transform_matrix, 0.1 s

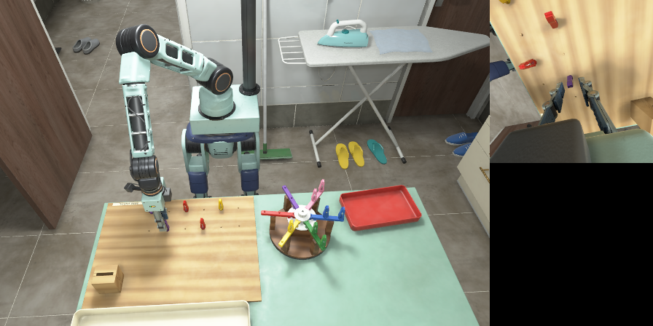R 454 -194 72, 0 0 -100, 100 1 0, 37. Base. Camera 1163 82 1131, -67 1 -74, 4 100 -2
matrix: -0.011 1.000 0.001 0.454 1.000 0.011 -0.004 -0.194 -0.004 0.001 -1.000 0.072; gripper: 0.037
base: 0.000 0.000 0.000

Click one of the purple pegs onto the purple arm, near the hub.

matrix: -0.010 1.000 0.002 0.454 1.000 0.010 -0.004 -0.193 -0.004 0.002 -1.000 0.068
